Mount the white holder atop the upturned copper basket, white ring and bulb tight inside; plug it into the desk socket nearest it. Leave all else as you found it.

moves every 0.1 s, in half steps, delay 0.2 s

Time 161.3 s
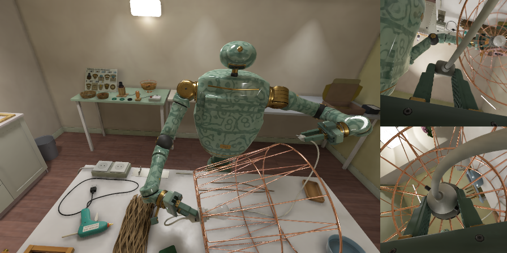C530 R517656354589503454509597523038e471642450 L639603423405532504497502400027e694606490

R527446508496498516500 L558418541501492508500
R529446508496498516500 L560420542501492508500
R531444507498498516500 L560422542501490508500
R533442507497498518500 L560422544501490508500e501490508
R537440510495498517500 L562422546501492508500
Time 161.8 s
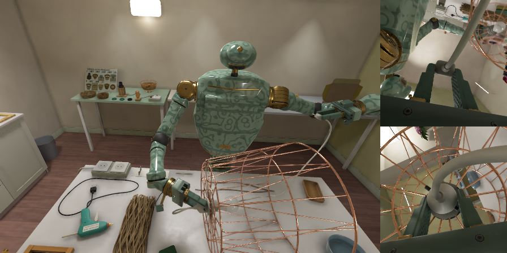C530 R524642354587515453494598521038e465639451 L655581434403525496504502400027e693606494

R539442510495498517500 L564422544501492508500
R543442511497498518500 L558428541503490507500
R545442509497498518500 L537456526503494505500
R549444511497498518500 L513486510
R551444510497498518500
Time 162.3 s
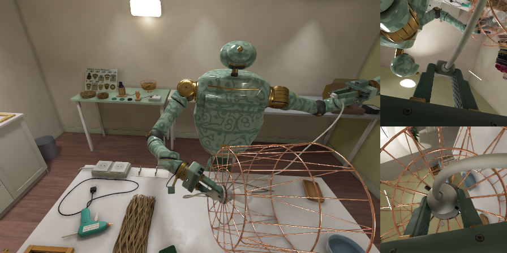C530 R535627356583530453476595518038e460631445 L669563444403520490511503401027e694601493

R553444510497498518500
R557446513497498518500
R561448513497498518500e532462452 L502500502
R565448514497498520500
R567452512497498520500
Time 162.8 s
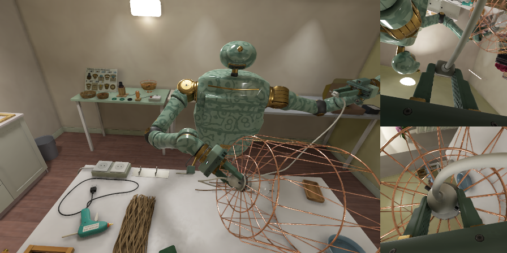C530 R550613358576544452458589516038e464619432 L669563444402519490511503401027e694602493

R569454512497498518500
R569458512497498518500
R571460513497498518500
R573464513497498518500
R577466516497498518500
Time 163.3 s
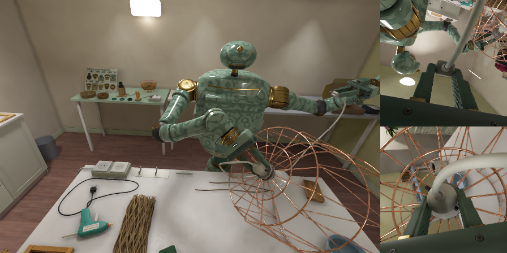C530 R569601360565558450440579514038e478604419 L670563444402519490511503401027e694602493

R577468516497498518500
R577472514497498518500
R577474514497498518500
R579478514496498516500
R577480514494494515500
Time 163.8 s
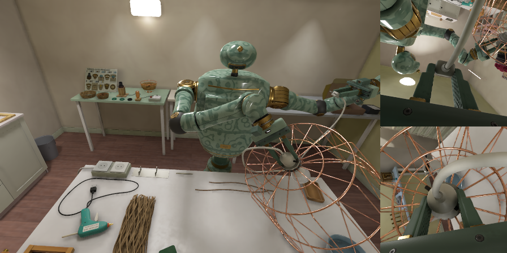C530 R591594363551569449424564511038e500586412 L670563444402519490511503401027e694602493

R565476510490490515500
R552470506488486514500
R527466498486484510500
R503468492486480510500
R482476483486478510500
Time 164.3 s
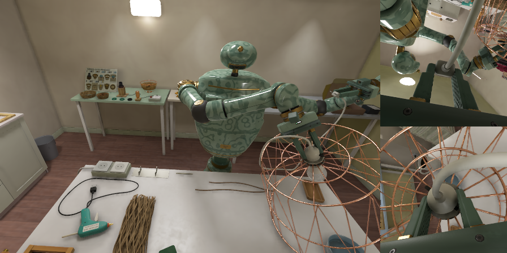C530 R606589364541574447412548499038e519575414 L670563444402519490511503401027e694602493

R471484479486480510500
R463492476487480508500
R457498475488480510500
R448504472490480513500
R444508469490482513500
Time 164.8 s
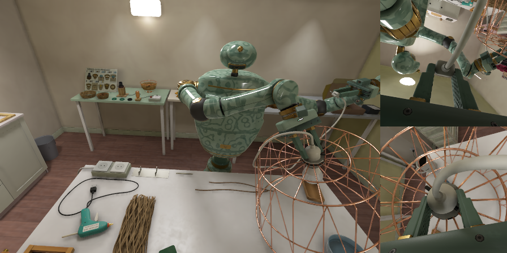C530 R598586358541574447409533476038e514575413 L670563444402519490511503401027e694602493

R442510469492484513500
R440512469494486513500
R440516471496492514500
R442518471496496516500
R447520476495498517500
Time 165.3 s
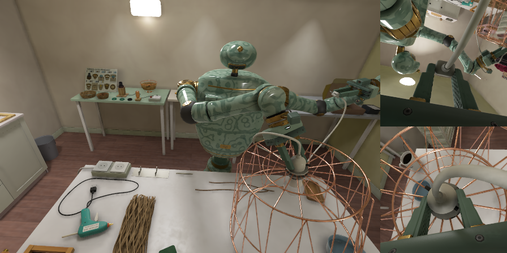C530 R581592348535577448409515461038e505577412 L670563444402519490511503401027e694602493

R455524479495498519500
R468528485497500520500
R479526491498500516500
R490514499499500510500
hold
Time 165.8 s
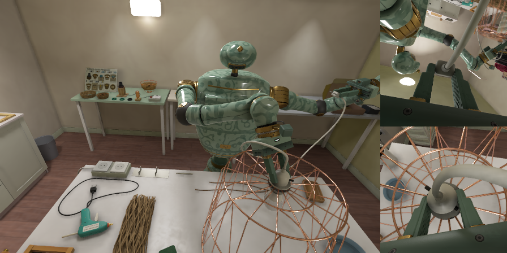C530 R572599344523581446408499460038e503579412 L670563444402519490511503401027e694602493

hold
hold
hold
hold
R500498502
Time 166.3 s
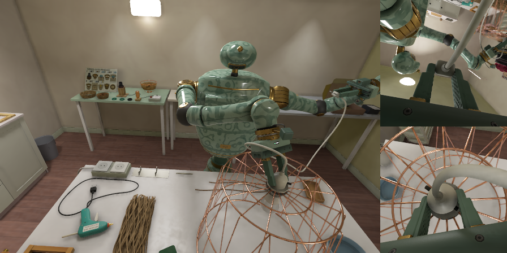C530 R571600344521581446408498461038e503579412 L670563444402519490511503401027e694602493

R499502504498500498500
R499506504
R498506502500500498500
R498504502
R497504504
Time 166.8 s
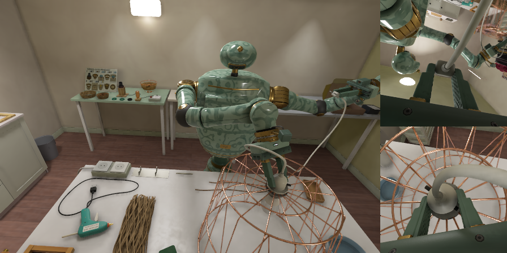C530 R572602344522581446408499461038e502581412 L670563444402519490511503401027e694602493

R499504504
R500504502
R500506502
R497506504
R497506504
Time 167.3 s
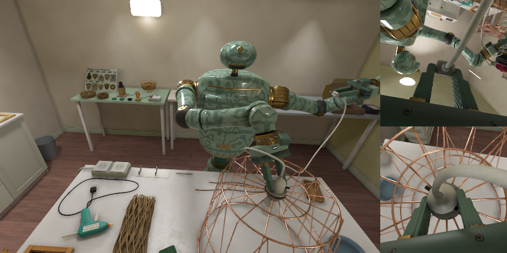C530 R572605343522581446408499461038e502582412 L670563444402519490511503401027e694602493

R498504502
R500504502
R500506502
R499506504
R500498502
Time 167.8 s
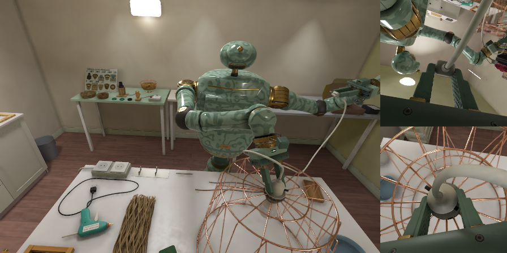C530 R571607344522581446408499461038e502584412 L670563444402519490511503401027e694602493

hold
hold
hold
hold
hold
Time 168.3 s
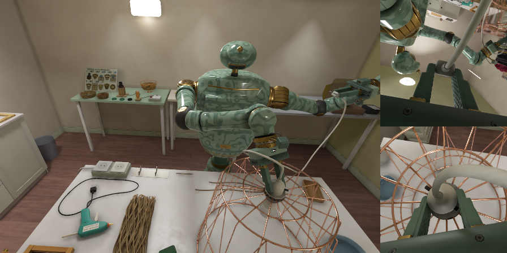C530 R572607344522581446408499461038e501584412 L670563444402519490511503401027e694602493

hold
R498496502498500498500
R498492502
R500484500
R503470492502498498500
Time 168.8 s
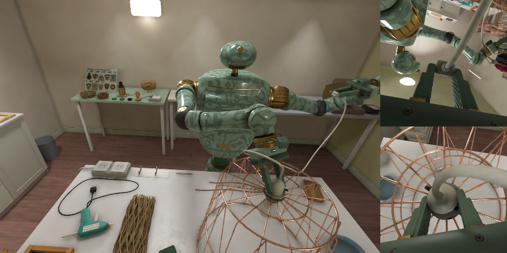C530 R571607344522581446408499461038e501584412 L670563444402519490511503401027e694602493

R506462489506496501500
R506468489506492503500
R505476491504490503500
R503486496502488500500
R500490500500486498500
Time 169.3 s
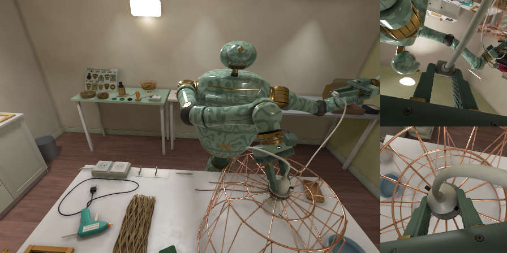C530 R573601341524584452410500456038e508578412 L670563444402519490511503401027e694602493

R498492502498486498500
R497494504500484498500
R499494504500482500500
R499494504500482500500
R498494502498480498500
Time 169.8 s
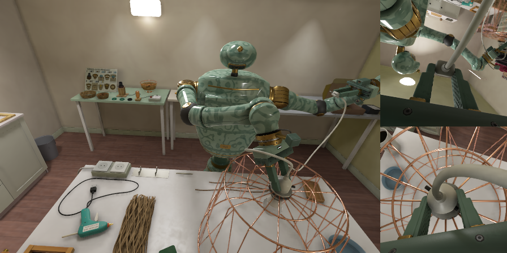C530 R573600340531584456418501443038e507579412 L670563444402519490511503401027e694602493

R498496502500480498500
R498494502500482498500
R499494504500484498500
R499494504498484498500
R497494504498486500500
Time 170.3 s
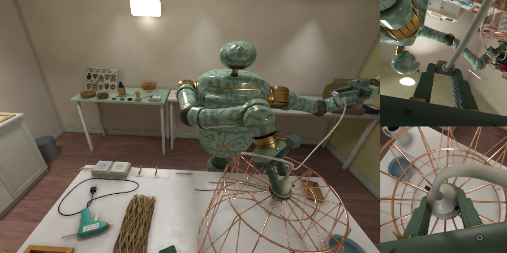C530 R573601340540584463430502429038e506580412 L670563444402519490511503401027e694602493

R495500507498488500500
R494506513494490497500
R491512517493494495500
R491514519493496495500
R494514513
